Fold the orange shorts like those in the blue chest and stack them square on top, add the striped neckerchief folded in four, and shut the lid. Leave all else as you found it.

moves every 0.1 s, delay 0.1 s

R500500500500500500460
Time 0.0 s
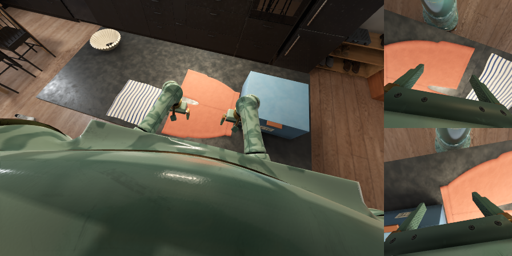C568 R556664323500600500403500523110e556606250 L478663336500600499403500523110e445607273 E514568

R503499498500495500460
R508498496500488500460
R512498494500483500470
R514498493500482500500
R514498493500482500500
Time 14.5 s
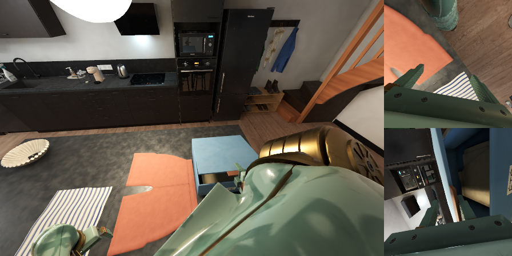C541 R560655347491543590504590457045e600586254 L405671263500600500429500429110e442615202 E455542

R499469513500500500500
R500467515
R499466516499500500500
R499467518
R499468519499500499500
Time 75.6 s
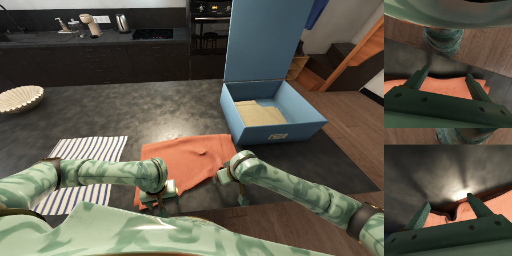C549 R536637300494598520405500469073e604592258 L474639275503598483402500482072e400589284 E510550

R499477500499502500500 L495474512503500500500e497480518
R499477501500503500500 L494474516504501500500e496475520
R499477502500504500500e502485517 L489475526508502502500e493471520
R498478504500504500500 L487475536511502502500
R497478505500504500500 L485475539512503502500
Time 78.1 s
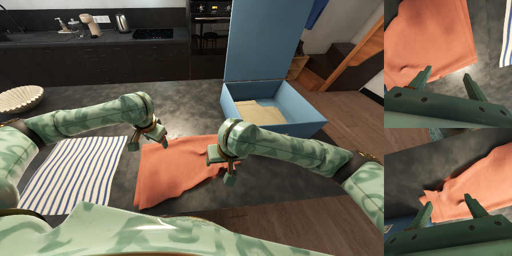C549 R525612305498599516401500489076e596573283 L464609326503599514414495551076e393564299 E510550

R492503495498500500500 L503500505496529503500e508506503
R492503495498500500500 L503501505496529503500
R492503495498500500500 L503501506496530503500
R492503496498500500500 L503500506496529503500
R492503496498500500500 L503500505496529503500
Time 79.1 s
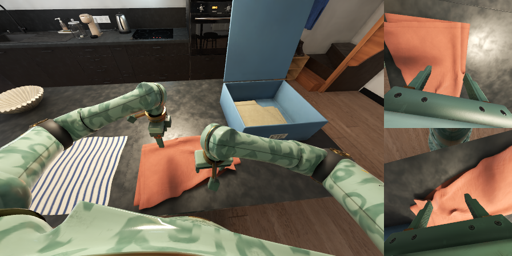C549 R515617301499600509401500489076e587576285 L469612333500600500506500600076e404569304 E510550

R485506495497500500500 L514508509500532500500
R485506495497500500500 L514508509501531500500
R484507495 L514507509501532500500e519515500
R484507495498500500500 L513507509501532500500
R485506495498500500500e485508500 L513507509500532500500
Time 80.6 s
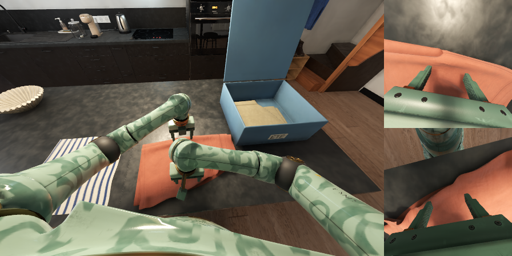C549 R496631295500600500401500489076e567585284 L488631345500600500599500514076e431587302 E510550

hold
hold
L499500500500500500500
hold
hold
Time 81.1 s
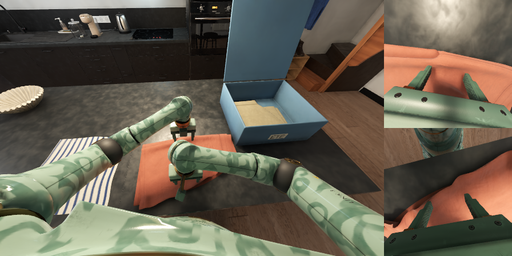C549 R495633295500600500401500489076e566586283 L489633345500600500599500511076e433588301 E510550

hold
hold
R500499499
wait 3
R500505501 L500505500
R500510502 L500511500
R500513503e498509492 L500514500
R500513503e498509492 L500514500
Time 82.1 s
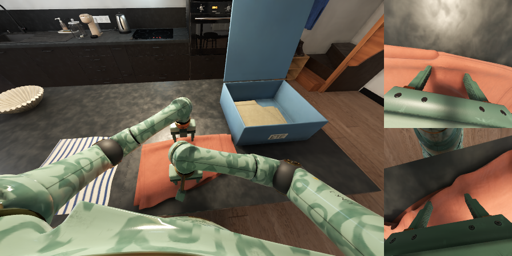C549 R495635295500600500401500489076e566587283 L489635345500600500599500511076e433589301 E510550

R500514501e498509492 L501516500
R500515500 L501516500
R500510500 L500510499
hold
hold
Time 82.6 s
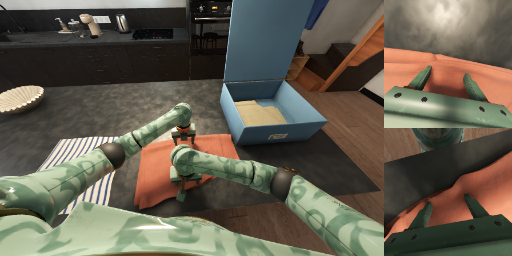C549 R495641296500600501401500490076e565591280 L489642346500600500599500511076e434591299 E510550

hold
R500503500499500500490 L499504499499500500490
R500503500499500500490 L499504499499500500490
R500503500500499500490 L499504500500500500490
R500503500500499500490 L499504500500500500490
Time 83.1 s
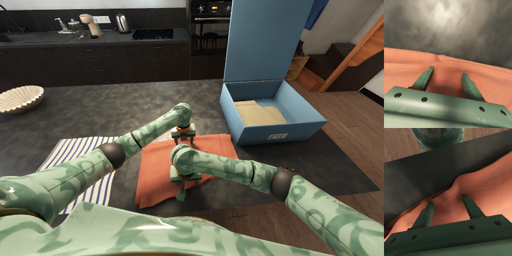C549 R495641296500600500401500490067e565591279 L489642346500600500599500511066e434591299 E510550

R501503499500500500490 L499504499500500500490
R501503499499500500490 L500504499499500500490
R500503499499500500490 L499504499499500500490
R500503500500500500490 L499504499500500500490
R500503500500500499490 L500504499500500500490
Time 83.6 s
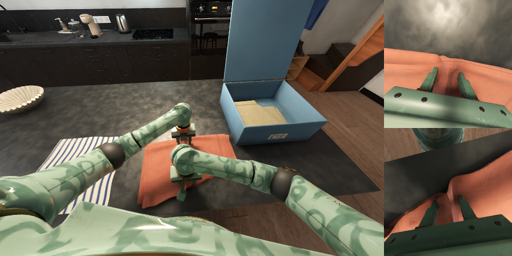C549 R495641296500600500401500489046e565591279 L489642346500600500599500511047e434591299 E510550

R501503499500500499490 L500504499500500501490
R501503499499500500490 L500504499499500500490
R501504499499500500490 L499504499499500500490
R501504500499500500490 L499505499499500500490
R501504500500500500490 L499505499500500500490
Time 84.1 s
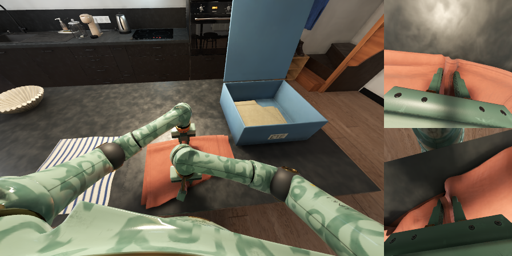C549 R495641296500600500401500489021e565591280 L489642346500600500599500511019e434591299 E510550

R501504499500500500490 L499505499500500500490
R500504498499500500493 L499505499500500500491
R500504499499500500494 L500505499499500500494e503504497
R500505499499500500495 L500505499499500500494
R501505499500500500495
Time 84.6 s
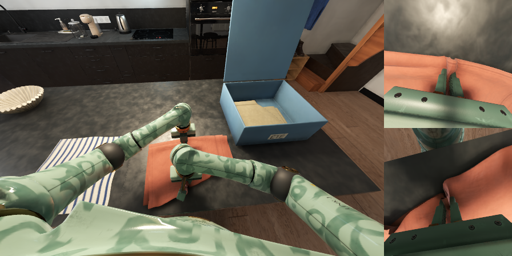C549 R495641297500600500401500489011e565591280 L489642346500600500599500511009e434591299 E510550

R501505499500500499495
hold
R500505499499500500500
hold
hold
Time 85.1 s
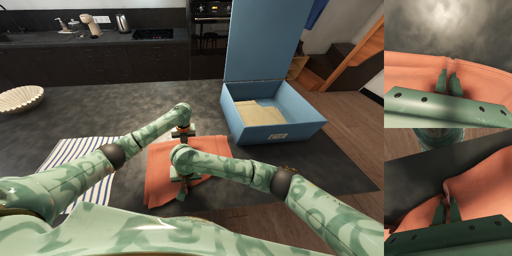C549 R495641297500600501401500489010e565591280 L489641346500600500599500511008e435592299 E510550

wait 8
R501503499 L499503500
R501498499e502489503 L499498500e498490502
R500490499e502477506 L499490500e496479503
R500482499e502468507 L499481500e496472504
R500475499e502464509 L500474499e496470504
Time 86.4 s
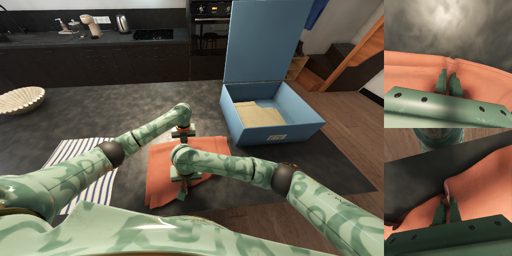C549 R495641297500600500401500489009e566587282 L489642346500600500599500511008e433589300 E510550

R501473499e502464508 L500472499e496470504
R500475500e501468505 L500476499e498472502
R500478500e500471503 L500478500e499474501
R500479499e500473502 L500479500e499475501
R500480499e500473502 L500479500e499475501
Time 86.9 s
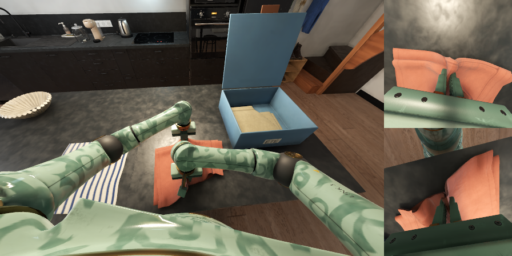C549 R495640299500600500401500489009e567584287 L490641348500600500599500511008e433588303 E510550

R500478500e500471503 L500478499e499475501
R500478500e500471503 L500478499e499475501
R500479499e500472503 L500479500e499475501
R500480499e500472503 L500480500e500476501
R500480499e500472503 L500480499e499476501
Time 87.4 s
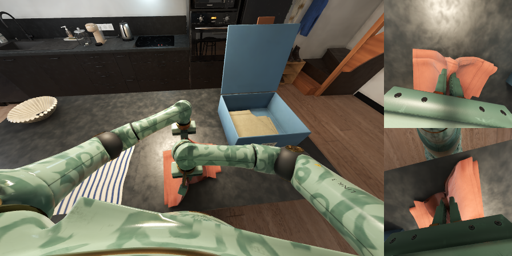C549 R495640300500600500401500489009e567579290 L490641349500600500599500511008e433584305 E510550

R500483499e499473502 L500483499e500477501
R500489500e499478503 L499489500e500482501
Re499487503 Le500491501
hold
hold
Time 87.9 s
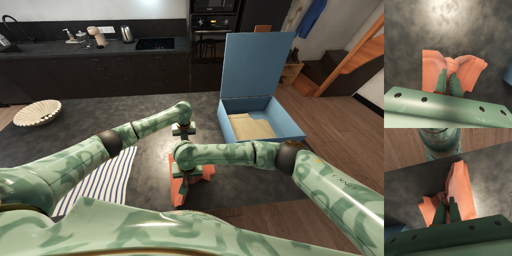C549 R496642300500600500401500489009e567576291 L490643350500600500599500511008e432584306 E510550

hold
hold
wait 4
R500482500 L500483500500499501500
R500466501 L501466500
R501458501 L501457501501499500500
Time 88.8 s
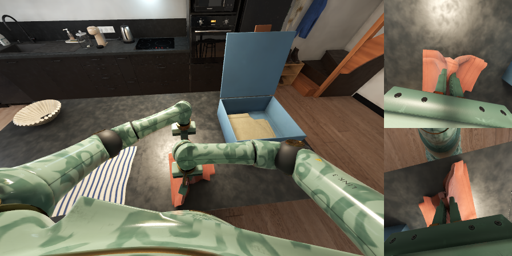C549 R496640301500600500401500489009e567575292 L490641349500600500599500511008e432583307 E510550

R501459501 L500458501
R500457501 L501457501
R501458502500499499500 L500458502499499500500
R504462507500496496500e495469510 L498461505500496497500
R508465513500493492500e492468509 L496464510501493493500
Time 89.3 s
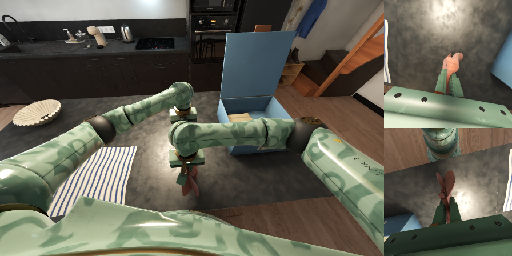C549 R496618301500600501401500488009e568559299 L490619350500600501599500512008e429573313 E510550

R509467516501492490500e490467508 L495466513501492491500
R510469516502491490500e491467506 L495468513502491490500
R512475517502489491500e496475503 L496474512502490491500
R515480518502488491500 L496480512502489491500
R517484519503488491500 L497484512503488491500
